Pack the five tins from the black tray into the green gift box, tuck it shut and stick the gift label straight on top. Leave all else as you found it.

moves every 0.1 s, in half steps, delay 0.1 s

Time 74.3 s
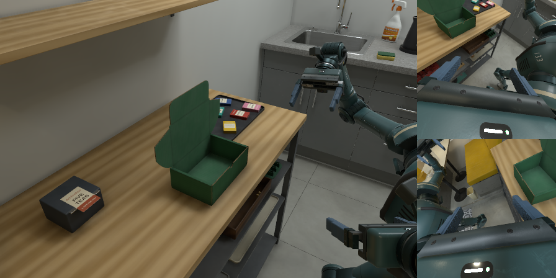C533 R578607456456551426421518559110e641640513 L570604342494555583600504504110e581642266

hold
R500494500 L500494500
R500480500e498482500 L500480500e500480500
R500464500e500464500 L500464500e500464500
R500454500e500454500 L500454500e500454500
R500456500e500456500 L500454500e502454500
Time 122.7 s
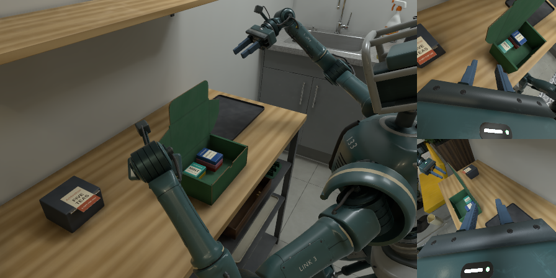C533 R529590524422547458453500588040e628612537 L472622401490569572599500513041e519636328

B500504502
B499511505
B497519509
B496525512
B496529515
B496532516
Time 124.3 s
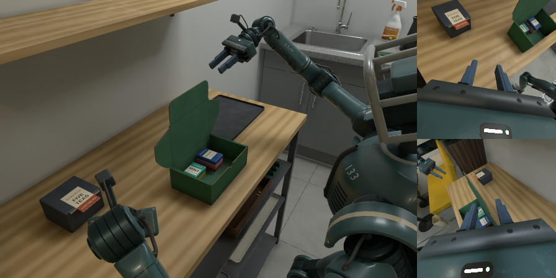C533 R508590488427547451445500583040e605612511 L462622361484569570598500522041e517636292

hold
hold
R500502500 L500502500
hold
R500502500 L500502500
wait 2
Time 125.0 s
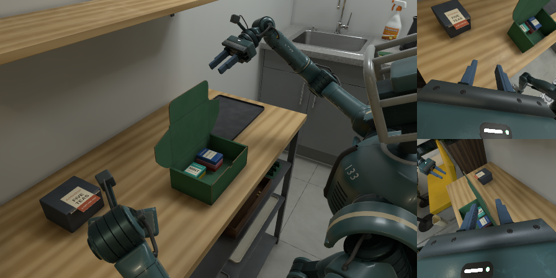C533 R508591488427547451445500583040e605612511 L462622361484569570598500522041e517636292

R500504502 L500500504
R503524506500502500500 L500498522498508500500
R503546508500504500500 L501496548496518500500
R490552497 L503496580494528501500
R474542483500502500500 L504496602492534501500
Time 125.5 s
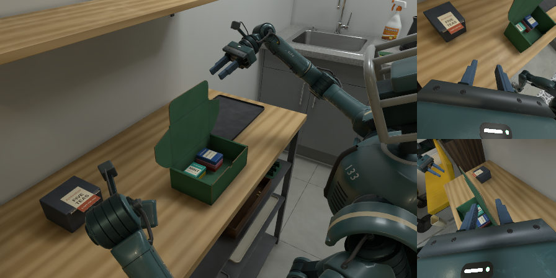C533 R507598489426547453446500584040e608617513 L463622370492571570599501510041e511636301

R476522483 L504494610492536501500
L504492610492538501497e461462597
L504492610492538501497e470444588
L504492608492538501500e477440597
Re502500500 L502492606492538501500e487442612
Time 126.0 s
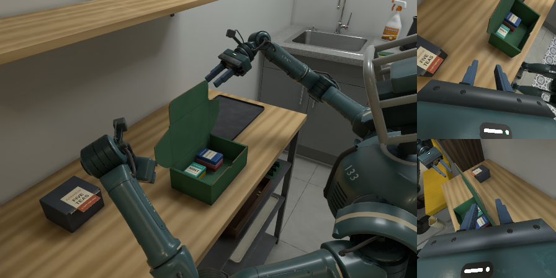C533 R504601487425547453447500585040e606618512 L464620400516576563597501475038e501624328

L504496606494534501500
L507504596496524502500
L509512578496514502500
R500500498 L505510544
L502504516
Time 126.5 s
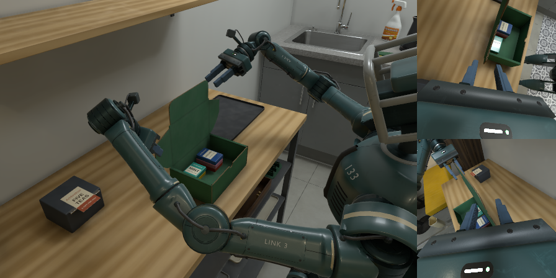C533 R504601487425547453447500585040e606618512 L466621422527579555590500455038e502614351

hold
hold
R495504493500492500495 L503512508498502502496
R490510485500482500500 L508526517494506503500
R485516476500472500496 L513542527489508505496
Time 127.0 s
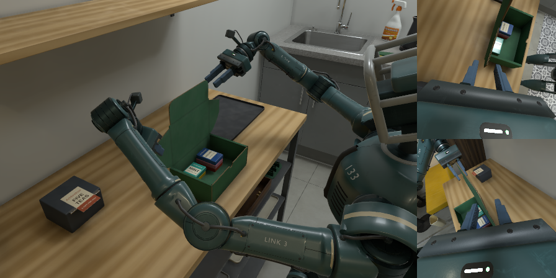C533 R503602485429547448441500581035e604618511 L467624424527580553589500454034e502615352

R482520470500464500496 L516548530487508508496
R480522464500460500496 L515544528487508510496
R480520466500462500496 L510532519491506507496
R485516472500470502496 L505518509496504502496
R490510481500478502496 L500506502498502500496
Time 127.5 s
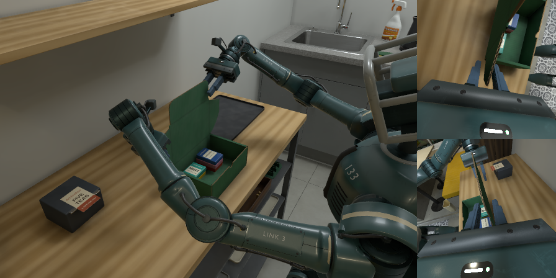C533 R498607477449547428418500558025e590619505 L470633430525586544586501449024e503617357

R495506491500488500496 L500500500500500500496
R498502496500496500497
R500500500
R500500502500502500496 L500498500500500500496
R500500502
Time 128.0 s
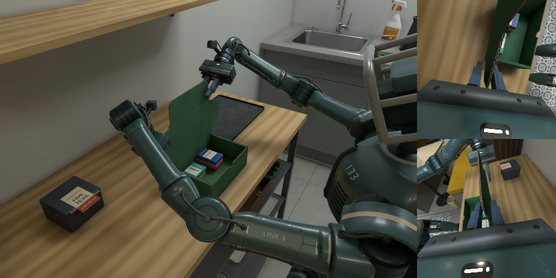C533 R498608475453547425415500553016e588619503 L470633430525586543586501449016e503617357

R500500500500500500496 L500500500500500500496
hold
R500500500500500500497 L500500500500500500497
L500500500
R500500500500500500497 L500500500500500500497
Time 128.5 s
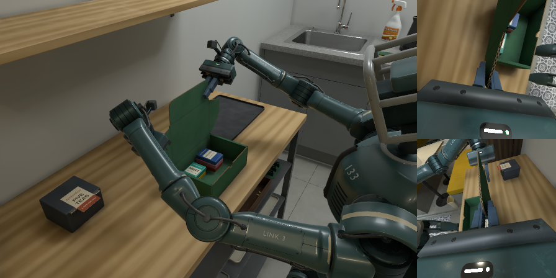C533 R498608475452547425416500554008e588619503 L470633430525586543586501449008e503617357

R500500500
hold
hold
R502500500505500506497 L500500500500500500497
R504500498510500513500
R506502497515498522500
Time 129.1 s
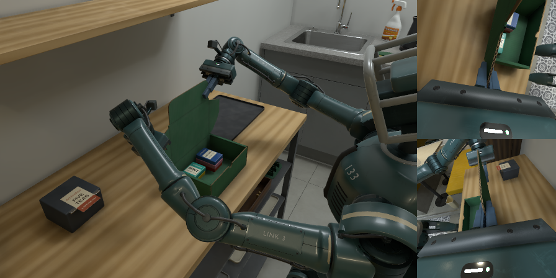C533 R498608475450547427416496554002e589620504 L470633430525586543586501448002e503617357

R507502495519498528505 L500500500500498500505
R507502495520498532500
R507504495520498532500
R508504497520498532500 L498500500498500498500
R508504497520498534500
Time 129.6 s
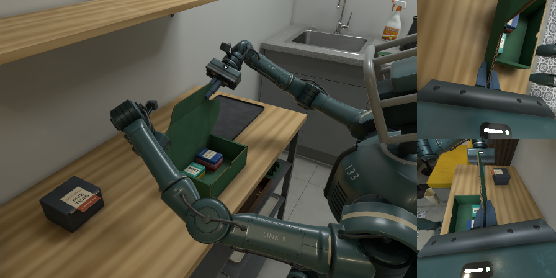C533 R499609474438544435421465551002e597625508 L470633430524586544586502449003e503618357

R508506497520498534500
R507506495520498534500
R508508497520498532500
R506508497520498532500
R506508497520498532500
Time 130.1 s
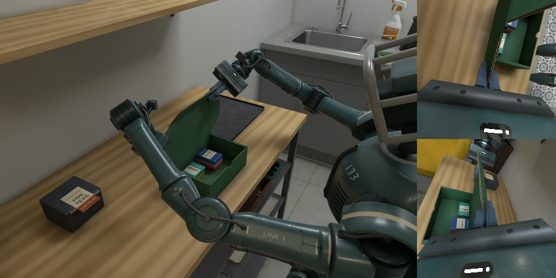C533 R501610473426536443437434541002e605631511 L470633430524587544586502448003e503617357

R506510497520498532500
R506510499518498534500
R506510499518498532500
R504512500518498532500
R504512500520498532500 L500502498
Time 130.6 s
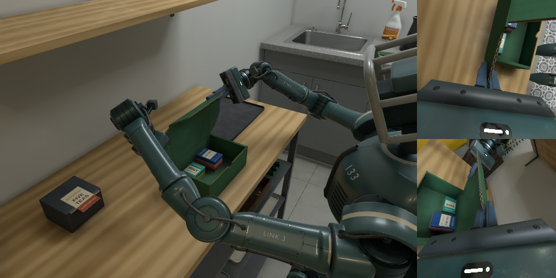C533 R502611472417522449460412525002e611638512 L470633430524587544586502448003e503617357

R504512500520498532500e522526500
R502514502518498532500
R502514502518498530500
R502514502518498530500
R502514502518498532500
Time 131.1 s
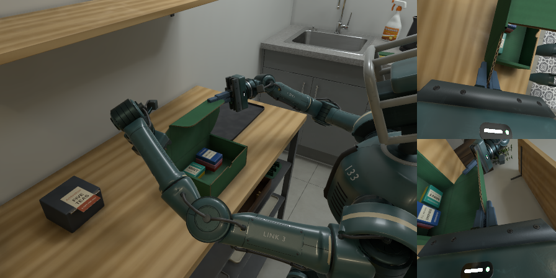C533 R503613472413506451489401507002e615646510 L470633430524587544586502448003e503617357

R500514504518498532500
R500514504518500530500
R500516504518500530500
R499516506518500532500
R499516506518500532500
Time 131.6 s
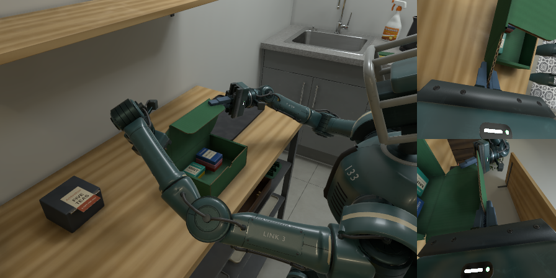C533 R503615472414490450519403487002e615658505 L470633430524587544586502448003e503617357

R499516508516500530500
R499514508513500525500
R499510506500500504500
R500504504486500481500
R502502504479500470500
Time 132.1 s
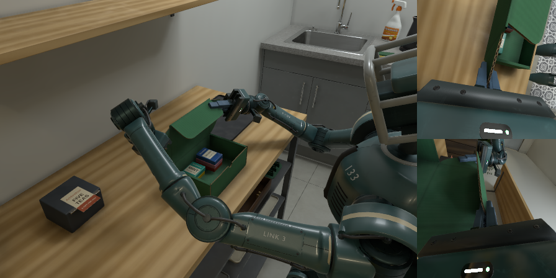C533 R502616472416481449534409477003e613663501 L470633430524587544586502448003e503617357

R502500504478498466505
R502500502478498464500
R502500502478498464500
R502500502478498466500
R500498502478498466500
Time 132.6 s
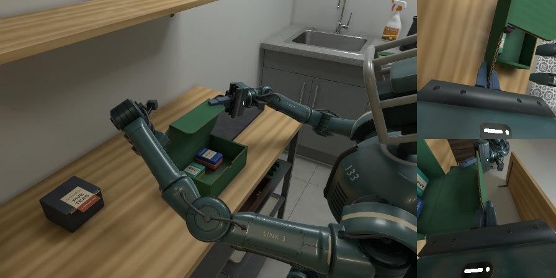C533 R503614472413497451506400495002e616649509 L470633430524587544586502448003e503617357

R500498502478498464500
R500498502478498464500
R500498502478498466500
R500498502478498466500
R498498502481498472500
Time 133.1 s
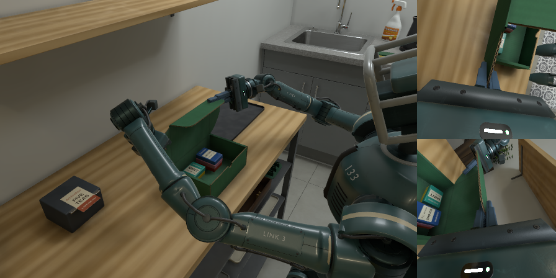C533 R503612472414513450477404514002e614640512 L470633430525587544586502448003e503617357

R500500502486498479510
R502500502490498485507
R506500503493498489523
R511496509493498491500
R518492516493500489526
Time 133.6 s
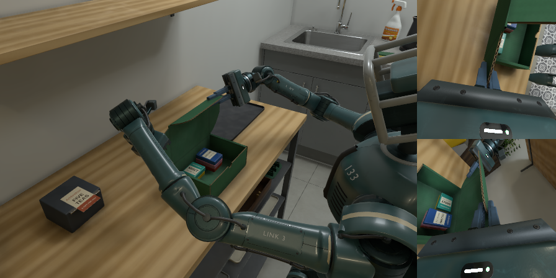C533 R503612473417521448463410523014e613637512 L470633430525586543586501449003e503617357

R536484530490500483500
R551480541489500475500
R543490539492502469500
R526502531496504464500
R513510527498504462500
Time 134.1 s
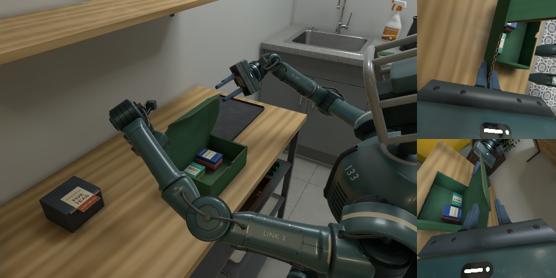C533 R513609481422534447445422531036e617631514 L470633430525587543586501449003e503617357

R511512525499504460500
R511512523499504460500
R511510525500506462500
R511510525500506462500
R511512525500506462500
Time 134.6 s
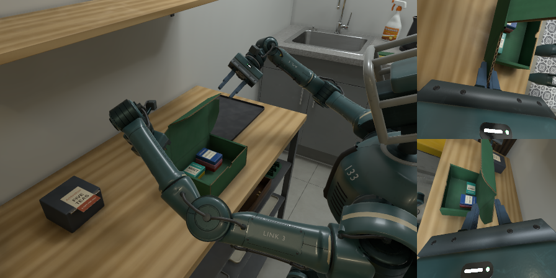C533 R516611488437559449423447535036e611622513 L470633430525587543586501449003e503617357

R509514523498506462500
R505516524496510464500
R495520523494514466500
R488524521491518471500
R484528520489522473500
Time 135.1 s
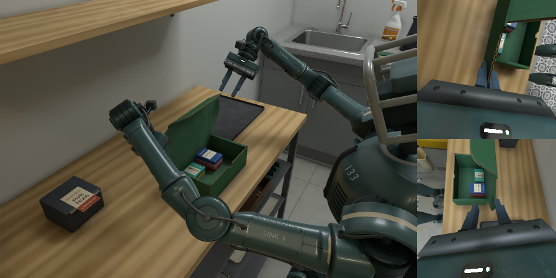C533 R517616495455574451414477545036e603616511 L470633430525587543586501449003e503617357

R482532518489524473497
R479538508493520475500
R476544499500512478496
R474552485508500485500
R473556475513492488496
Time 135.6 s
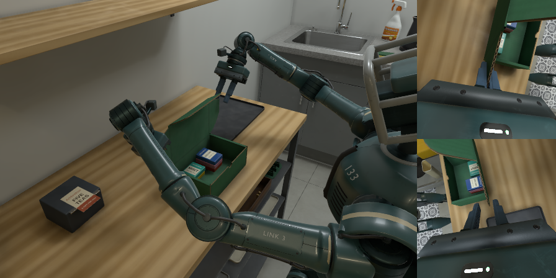C533 R512626497465581453419499559029e595616507 L470633430525586543586501449003e503617357

R477550474513490492500
R484536480509492495500
R493518489506494497500
R498506496
hold
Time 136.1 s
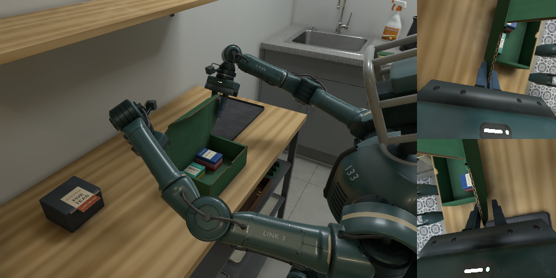C533 R508635492473587458415499553025e590617505 L470633430525587543586501449003e503617357

R500500500500500500496
hold
R500498500500500500496
R500498500500500500496
R500500500
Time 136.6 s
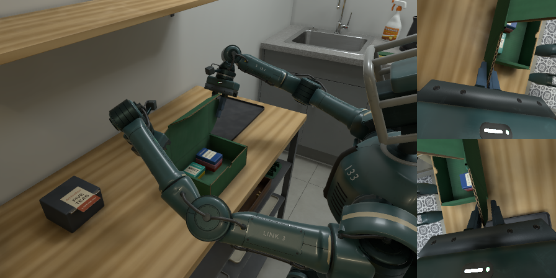C533 R508635492473587458415499553017e590617505 L470633430525587543586501449003e503617357

R500500500500500500496
hold
R500500500500500500497
hold
R500500500500500500497
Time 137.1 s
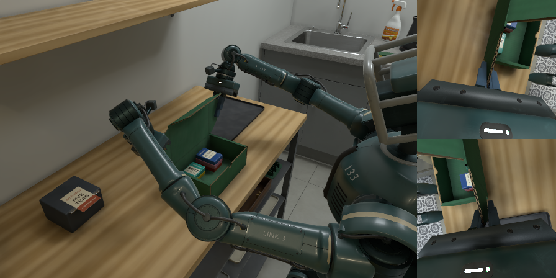C533 R508635492473587458415499553009e590617505 L470633430525587543586501449003e503617357

hold
R500500500500500500497
hold
hold
R500500500500500500505
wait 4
R502500498500508502500 L502500500500492500500
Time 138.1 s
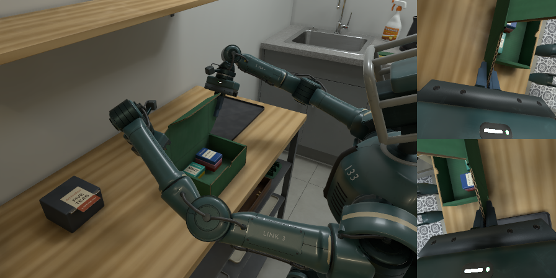C533 R508635492473587458415499553003e590617505 L470633430525586543586501449003e503617357

R504500498500516502500 L504500498500484500500
R507500495500524500500 L508500497500476500500
R507500493498532500500 L512500497500470500500
R509500491498536500500e534500518 L512500497500466500500
R509500491498536500500 L512502497500464498500
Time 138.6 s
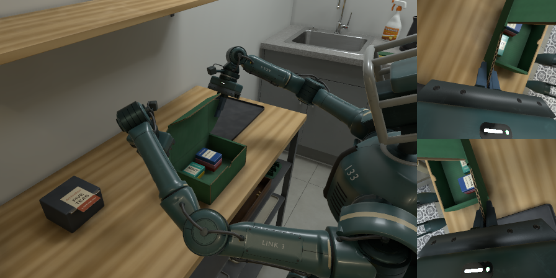C533 R509635491465587465428499569003e597618509 L471633429516586548594501467003e501623349

R507500491498536502500 L512502499500464498500
R507500491498536502500 L512502499500464500500
R505500489498536502500 L512502501500466500500
R505502489498536502500 L512500501500466500500
R505502489498534502500 L512502501500464500500
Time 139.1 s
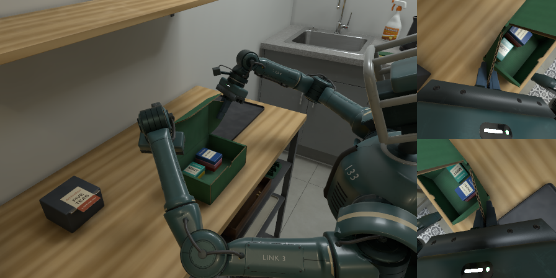C533 R511635488454586479455498589003e604618511 L475633429499586551600502499003e501626342

R505502489500534502500 L512502501500464500500
R503502490500536502500 L512502503500466500500
R503502490498536502500 L512502503500466500500
R503502488498536504500 L512502503500466500500
R503502488500536504500 L510502503502466500500e501508508
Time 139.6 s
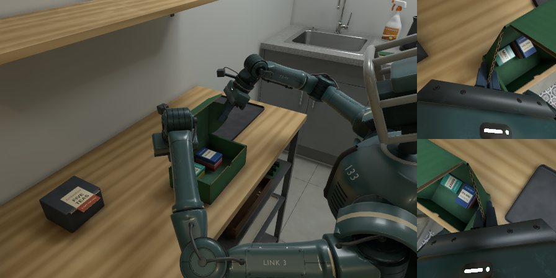C533 R512636484447585497489497599003e605617512 L478633429480584550594503534003e501627340

R501502488500536504500 L511504505502464502500e501508510
R501502488499536506500 L513502505502464502500
R501504488499536506500 L513502505502464502500
R501504488499534508500 L511504505502466502500
R501504488501534508500 L511504505504466504500
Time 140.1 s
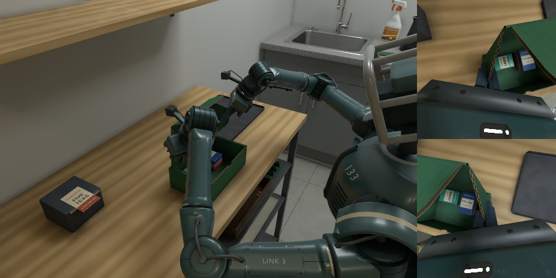C533 R513636481445583513519497598003e602615510 L481634430464582544580503560003e501628342

R499504488499536508500 L511504505504464504500
R499504488499536510500 L511504507506464503500
R499506488499536512500 L511504507506466503500
R499506488499536512500 L511506507509466505500e502492520
R499506488500534514500 L511506505509468505500e499478512
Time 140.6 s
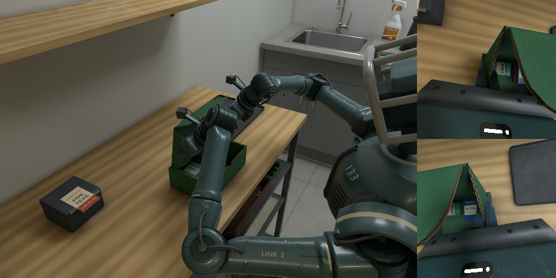C533 R513637478446578532550499587003e595614507 L484635432447577536556500583003e502628348

R501510490502526518500e485500492 L510508503511474509500e498478502
R505512491506518521500 L510512499514482515500e499490494
R507516495511510527500 L509514495515490522500e498500480
R511518495516504530500 L509518493515496526500e497512474
R511520495518502530500 L509520493515498528500e497510474
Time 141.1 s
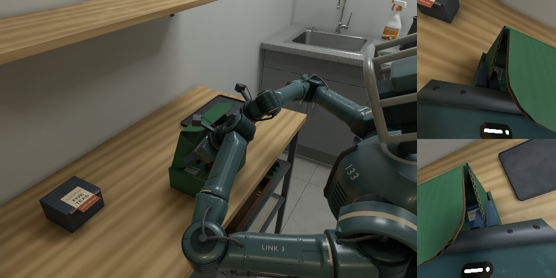C533 R514640475438563547564504577003e594616507 L487637432431562536542495590003e501627344

R510520497518502530500 L507520493515498528500e500502480
R510522497518500530500 L505520493515498528500e500496484
R509522495515500528500e502514502 L505520493515498526500e499484488
R507518495513502525500e494486497 L506518497513498523500e496462496
R506514497508502517500e491458493 L502512496508498515500e497442506
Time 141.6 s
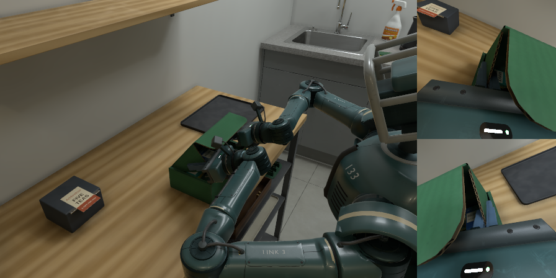C533 R516645474425535556562508578003e594619507 L490643430417535545544491589003e500623340

R504508500505500507500e495464494 L500506496503498506500e499452508
Le500476504
hold
hold
R504502500500498500510
